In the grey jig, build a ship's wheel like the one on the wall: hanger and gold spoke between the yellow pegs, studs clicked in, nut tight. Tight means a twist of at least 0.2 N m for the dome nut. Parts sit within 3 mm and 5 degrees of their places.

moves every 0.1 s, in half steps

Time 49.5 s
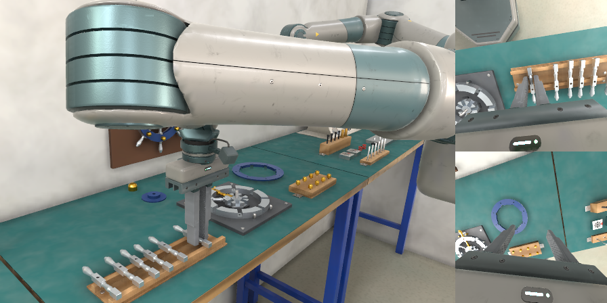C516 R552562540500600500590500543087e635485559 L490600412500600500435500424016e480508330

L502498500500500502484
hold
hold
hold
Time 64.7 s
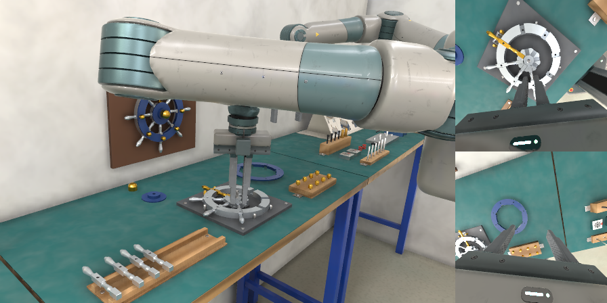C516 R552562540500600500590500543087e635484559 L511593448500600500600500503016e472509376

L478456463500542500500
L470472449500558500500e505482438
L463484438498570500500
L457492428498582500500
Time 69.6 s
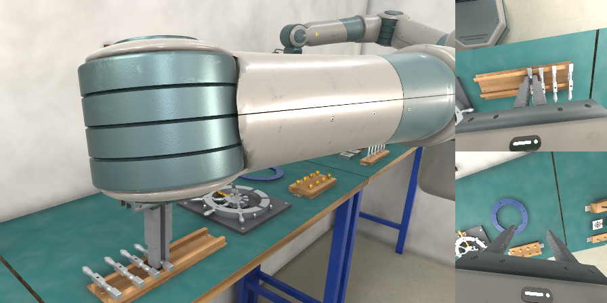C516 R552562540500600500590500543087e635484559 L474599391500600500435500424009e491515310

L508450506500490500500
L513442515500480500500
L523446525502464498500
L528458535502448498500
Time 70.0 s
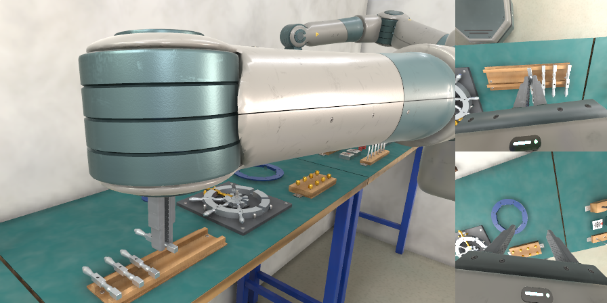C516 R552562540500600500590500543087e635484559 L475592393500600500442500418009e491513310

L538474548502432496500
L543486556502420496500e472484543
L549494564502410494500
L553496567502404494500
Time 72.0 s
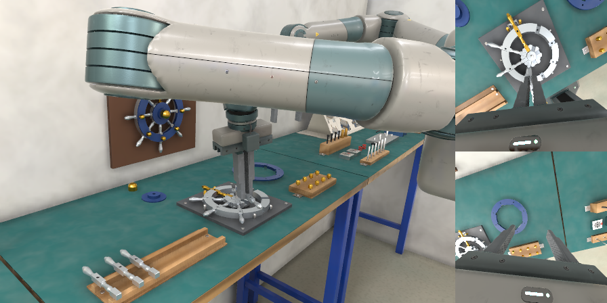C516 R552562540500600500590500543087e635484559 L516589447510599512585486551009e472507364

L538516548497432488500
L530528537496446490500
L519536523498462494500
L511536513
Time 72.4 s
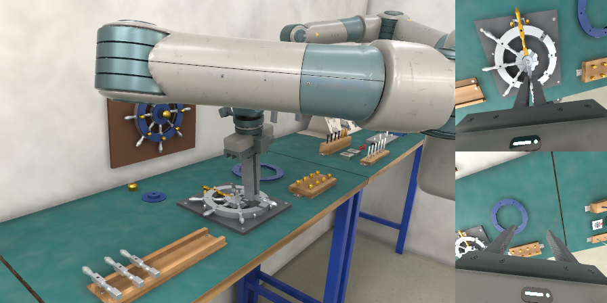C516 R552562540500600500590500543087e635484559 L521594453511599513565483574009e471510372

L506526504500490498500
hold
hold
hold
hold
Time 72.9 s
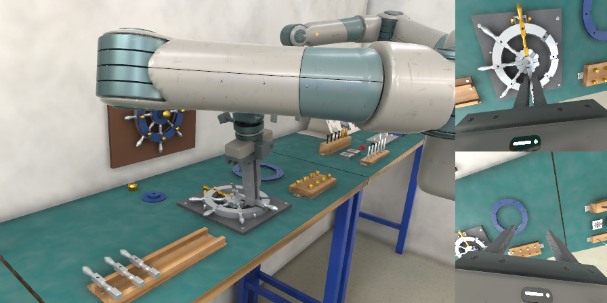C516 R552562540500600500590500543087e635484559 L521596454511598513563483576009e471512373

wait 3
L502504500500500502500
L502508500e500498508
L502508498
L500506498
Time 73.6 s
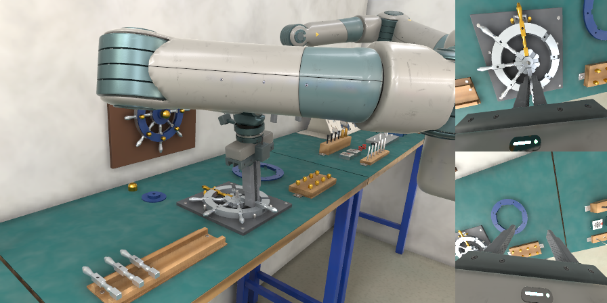C516 R552562540500600500590500543087e635484559 L521598454511599513563483576009e471512374

L500504496
L500504496
L500506498492500508500
L502508500483500513500
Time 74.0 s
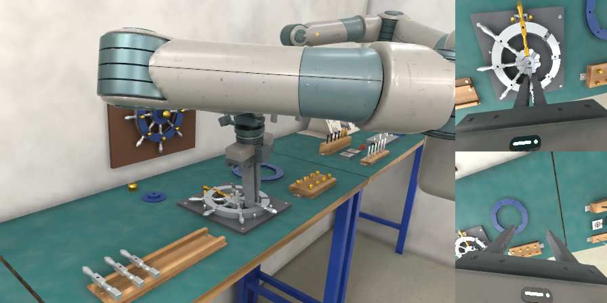C516 R552562540500600500590500543087e635484559 L521599454509599511564486576009e471512374

L502508500479500519500
L502508500479500519500
L502504500485500513500
hold
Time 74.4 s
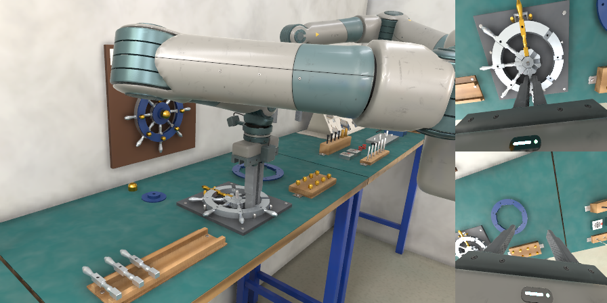C516 R552562540500600500590500543087e635484559 L521600454500600500564500576009e472510387

hold
hold
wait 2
L502498500500500500510
L502496500500500500507
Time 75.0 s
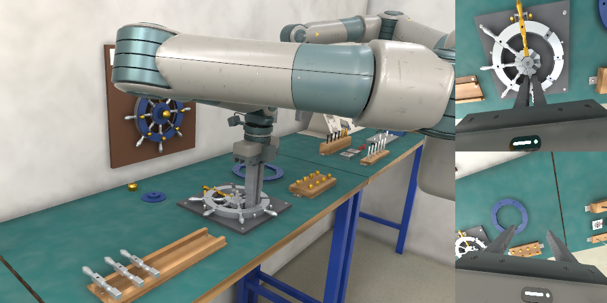C516 R552562540500600500590500543087e635484559 L521600454499600500564501576011e473510388

L502486500
L500474496
L495458488
L485448475
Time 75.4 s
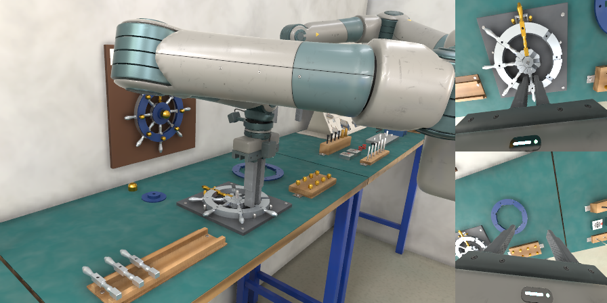C516 R552562540500600500590500543087e635484559 L521597453499600500564500576016e473508387

L470448457
L455456440e496476410
L444468421e499484388
L434478411e504492374
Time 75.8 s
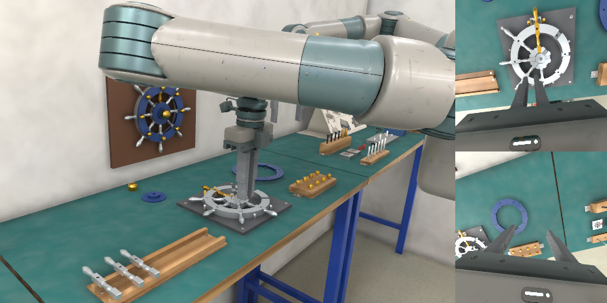C516 R552562540500600500590500543087e635484559 L514589445499600500565500576016e472504374

L429486401e510502360
L425492394e519508357
L421496390
L419496390
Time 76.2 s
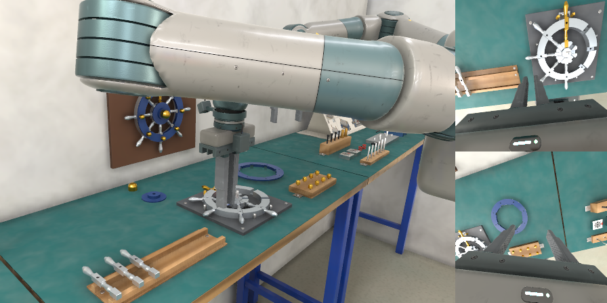C516 R552562540500600500590500543087e635484559 L502588429500600500565500576016e474504350

L419498390
L419498388
L419500388
L419500388
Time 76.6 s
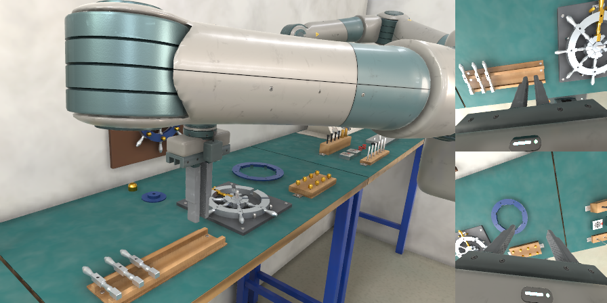C516 R552562540500600500590500543087e635484559 L488588412500600500565500576016e481509327

L419504388498502500500
L421508390
L427520398
L438530413
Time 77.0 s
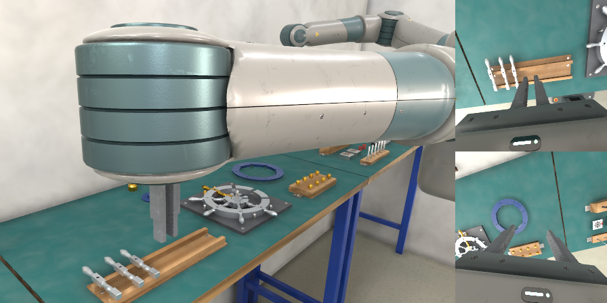C516 R552562540500600500590500543087e635485559 L474589394501600500565500576016e491513311

L457534440500500502500
L476532465
L491522484
hold
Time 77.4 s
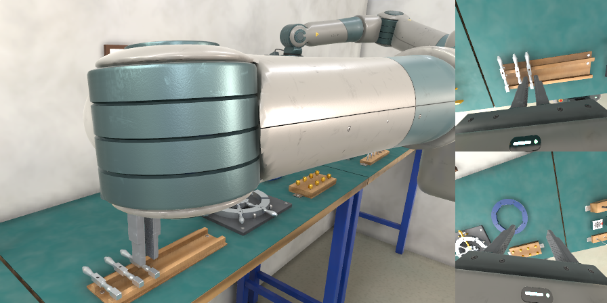C516 R552562540500600500590500543087e635485559 L469594387500600500565500576016e494515306

hold
L502500500
hold
hold
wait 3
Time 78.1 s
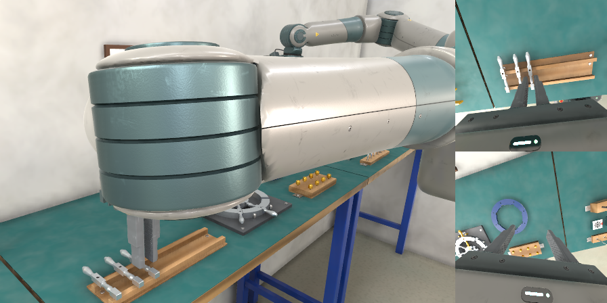C516 R552562540500600500590500543087e635485559 L468596386500600500565500576016e494515306

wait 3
L502504500
L500512502
L500518502
L502520502
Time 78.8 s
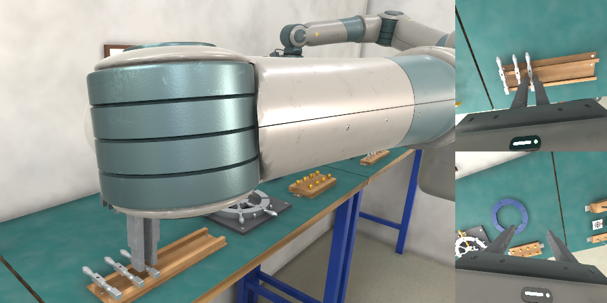C516 R552562540500600500590500543087e635485559 L468598387500600500565500576016e494515306

L502514500
hold
hold
L502498500500500500484
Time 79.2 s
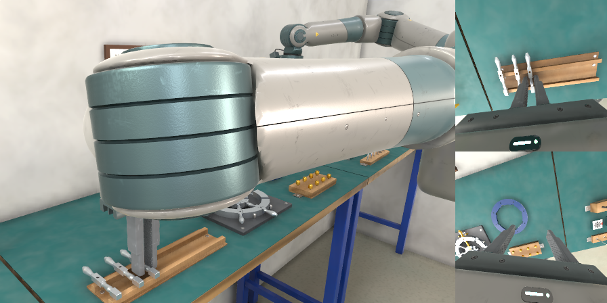C516 R552562540500600500590500543087e635485559 L468600386500600500565500576014e494516307

hold
hold
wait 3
L504486500
L504472502500502500500
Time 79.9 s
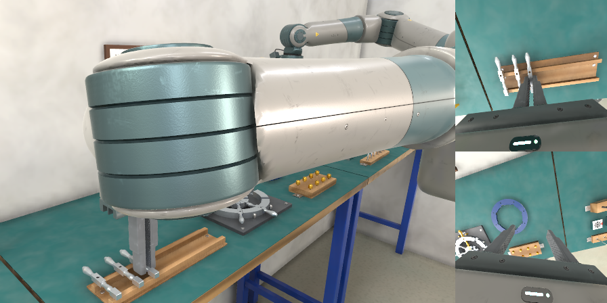C516 R552562540500600500590500543087e635485559 L468599387500600500565500576009e494516307

L508454508500508500500
L515442517500516500500
L526444533502528500500e487482517
Re496498498 L538454550504542502500e479480527
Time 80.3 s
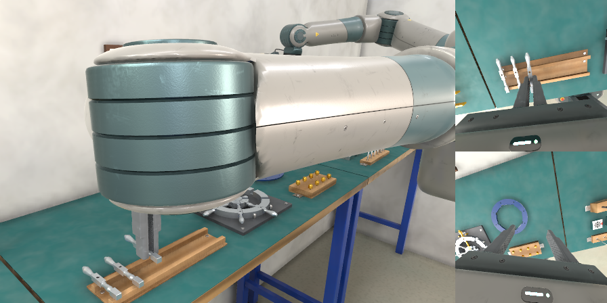C516 R552562540500600500590500543087e635484559 L470592389500600500571500571009e493514307

L549472566504556502500
L558484581504570502500
L568492593506580502500
L575494602506588502500
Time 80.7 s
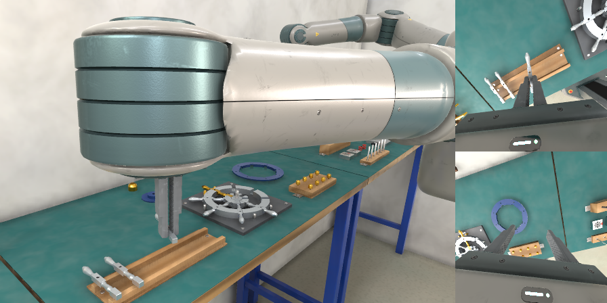C516 R552562540500600500590500543087e635484559 L478588401499600503591500542009e488511315

L579496606508592504500
L581498608508594506500e449476600
Re496506502 L581498610508596506500
L581498610508596506500
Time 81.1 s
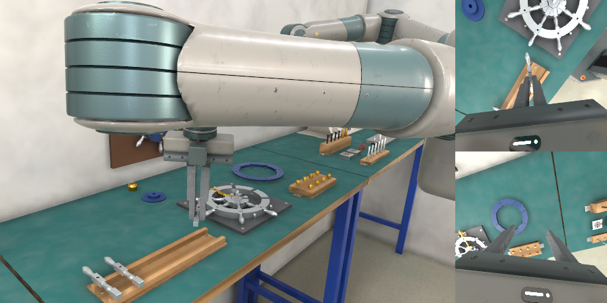C516 R552562540500600500590500543087e635484559 L491588418498600507600502491009e480508330

L581498610506596508500
L581496610508594508500e464480630
L581496610508594510500
L581498608508594510500
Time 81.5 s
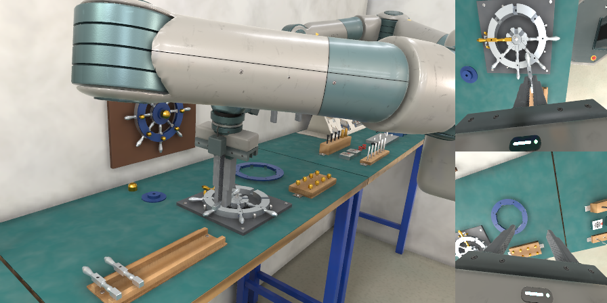C516 R552562540500600500590500543087e635484559 L503588436499599511581507441009e474505351

L579498608505594512500
L575498604505590512500
L570502595505582512500e498488630
L562508583506572510500
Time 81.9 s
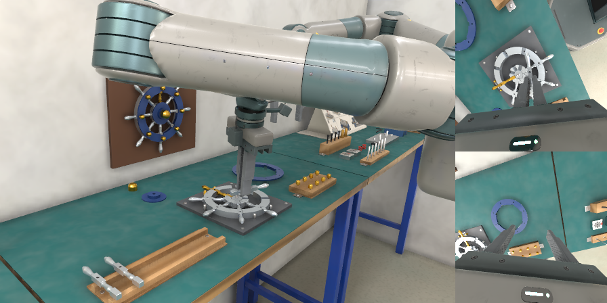C516 R552562540500600500590500543087e635484559 L516588452498599514541513410009e472503373

L551518568506558508500
L542530552504546508500
L526536533504530506500
L517536519502518502500
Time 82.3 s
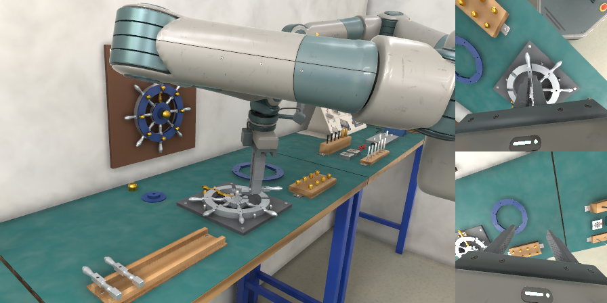C516 R553562540500600500590500543087e635484559 L523593462498599516513517402009e473504387

L508524508
hold
hold
L502500498
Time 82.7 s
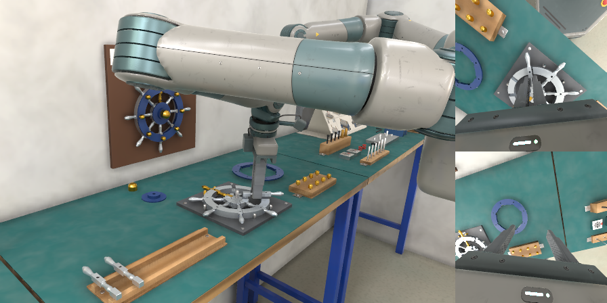C516 R552562540500600500590500543087e635484559 L524596463499599517509517402009e473506389

hold
hold
hold
hold
L500498498
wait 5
L502504496
L502508496
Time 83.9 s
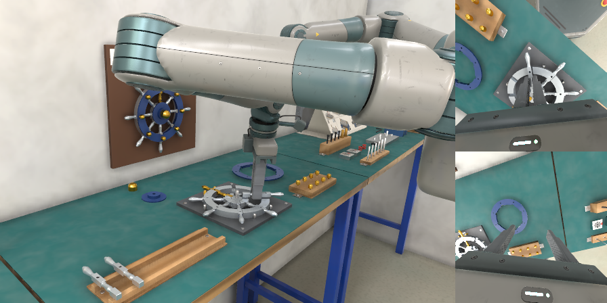C516 R552562540500600500590500543087e635485559 L524596463499599517510517402009e473506388

L502510494
L502506494
L502504496
L502504496
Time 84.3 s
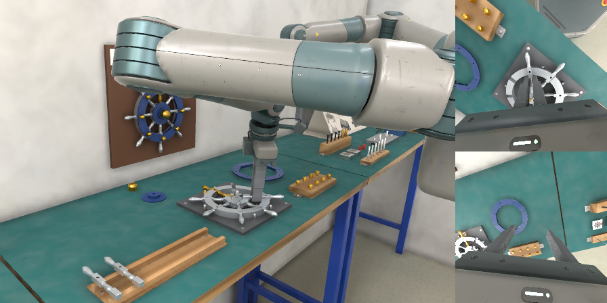C516 R552562540500600500590500543087e635484559 L524598463498599517510517402009e473508388

L500506496490500500500
L500508498480500497500
L500508498472500497500
L502508498472500497500
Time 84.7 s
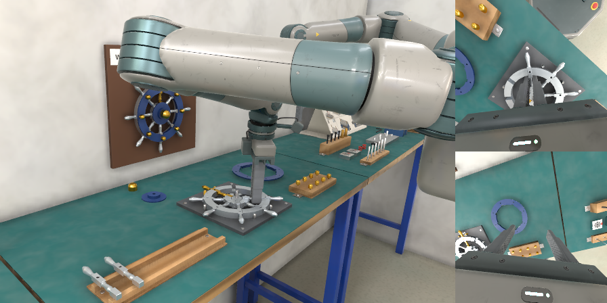C516 R553562540500600500590500543087e635484559 L524599463500600507510507401009e474507393

L502504498480500499500
L502502498490500500500
hold
hold
hold
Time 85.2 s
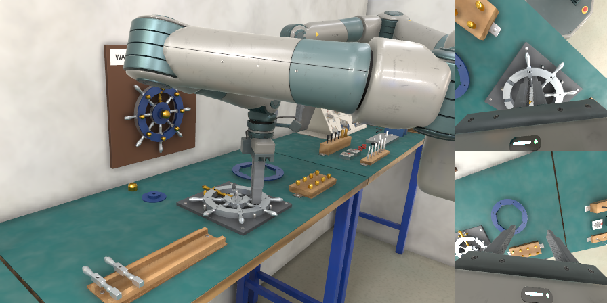C516 R553562540500600500590500543087e635484559 L524600462500600500510500400009e475506398

hold
L500498500500500500510
L500496500500500500507
L502486498
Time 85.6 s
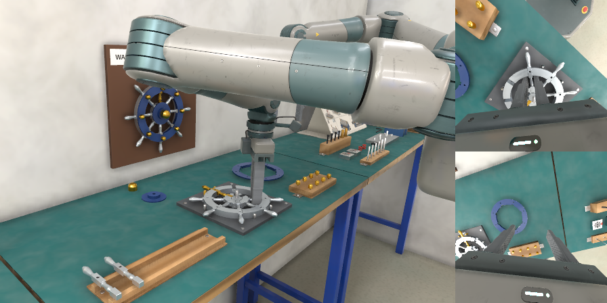C516 R552562540500600500590500543087e635485559 L524600463500600500510500400016e475506398

L500470498
L496452490500494500500
L489442481500486500500e497462470
L478444463500472500500e494462448
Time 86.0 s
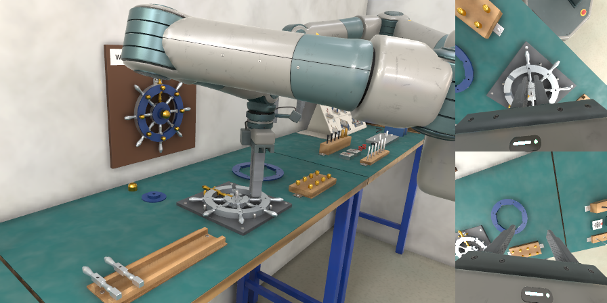C516 R553562540500600500590500543087e635484559 L522593461500600500514500401016e475503395

L464454446500458500500
L449470428500442500500
L440484411500430500500
L429492399500420500500
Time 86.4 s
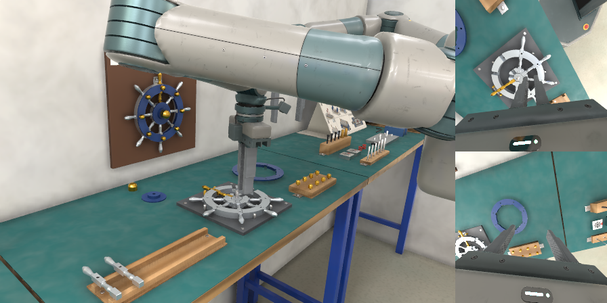C516 R553562540500600500590500543087e635484559 L514588450500600501545501410016e473499381

L423496388498412500500e501512354
L419498384498408500500e509512346
L419498382498406500500e519514349
L419498382500406500500e529518349
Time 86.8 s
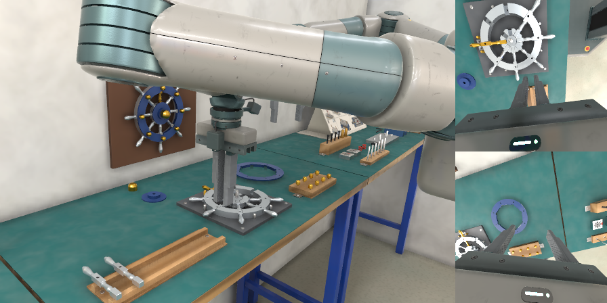C516 R552562540500600500590500543087e635484559 L501588432500600500583500444016e473501356

L419500380498406500500
L419498382498406502500
L419498382498406502500
L419498382498406502500
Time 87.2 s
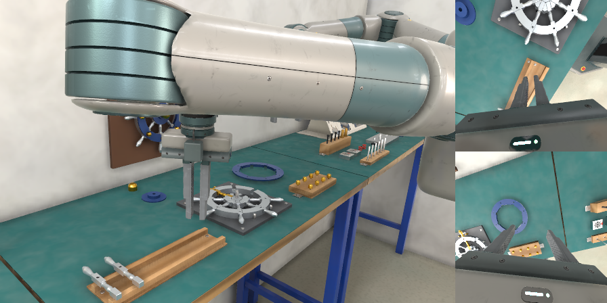C516 R552562540500600500590500543087e635484559 L487588413500600500600500493016e480505331

L419498382500406500500
L419498382500406500500
L421498384498408502500
L429502395498416502500
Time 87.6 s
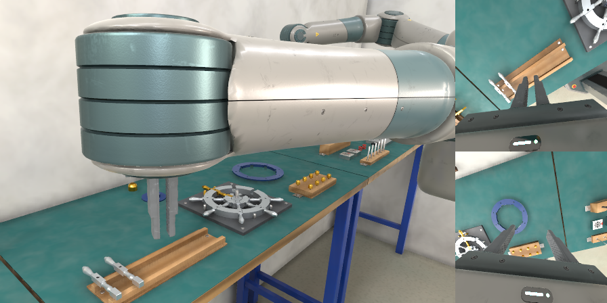C516 R552562540500600500590500543087e635485559 L473588394500600501590499544016e490511312

L436508405498424502500
L448520421498438502500
L457530438500450502500
L472536461500468500500
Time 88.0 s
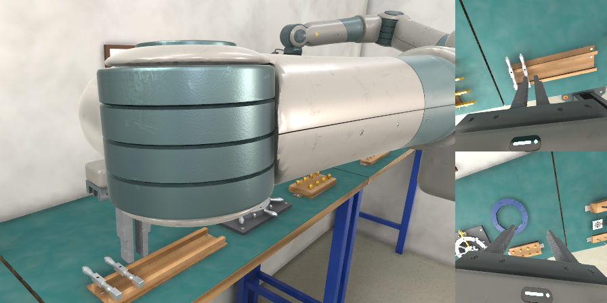C516 R552562540500600500590500543087e635485559 L464591382500600500569500572016e496515303

L485534477500482500500
L496524490
hold
hold
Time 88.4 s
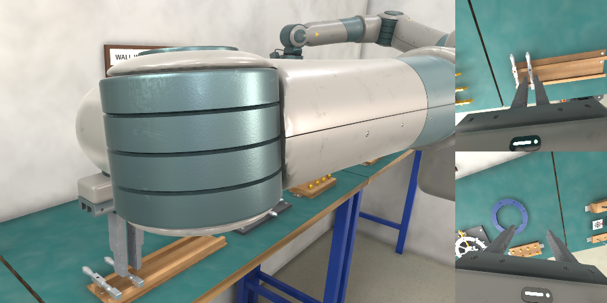C516 R552562540500600500590500543087e635485559 L463595380500600500565500576016e497516302

hold
L502498500
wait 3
L504496502
hold
hold
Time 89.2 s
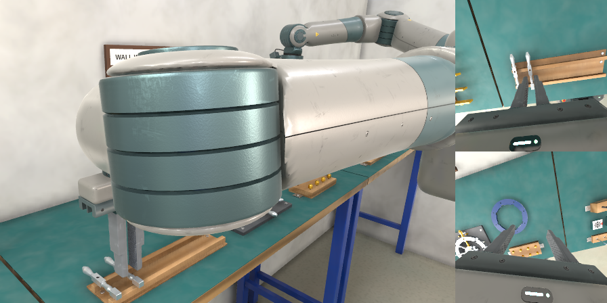C516 R552562540500600500590500543087e635485559 L463596380500600500565500576016e497516303

hold
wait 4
L502506500
L500514500
L500520500
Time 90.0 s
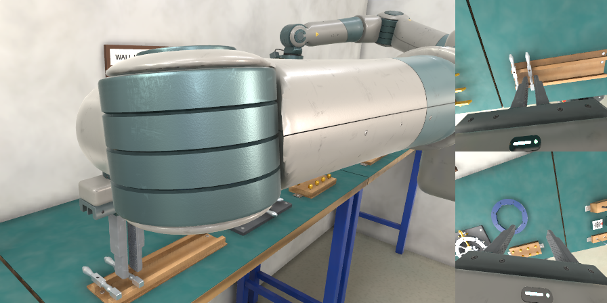C516 R552562540500600500590500543087e635485559 L463597380500600500565500576016e497516303

L500520500
L502514502
hold
hold
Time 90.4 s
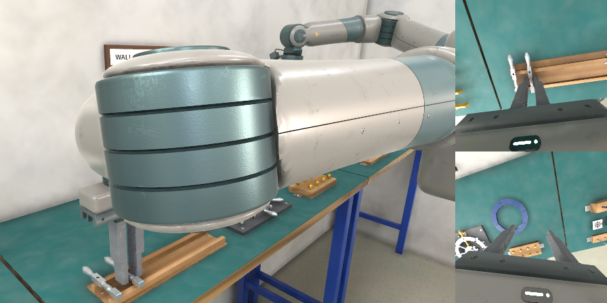C516 R552562540500600500590500543087e635485559 L463599380500600500565500576016e496516303

L502498500500500502484
hold
hold
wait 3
L502484500
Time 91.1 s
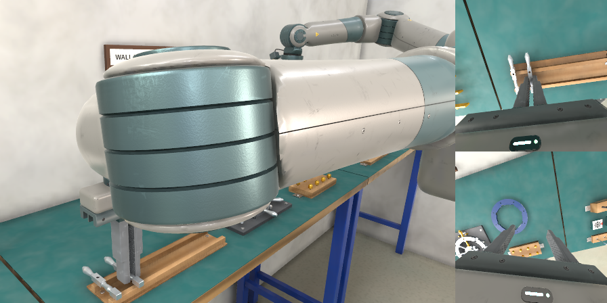C516 R552562540500600500590500543087e635485559 L463600380500600500565500576009e496516303

L504470502
L508448508500504500500
L515434521500510500500
L528432543502522502500
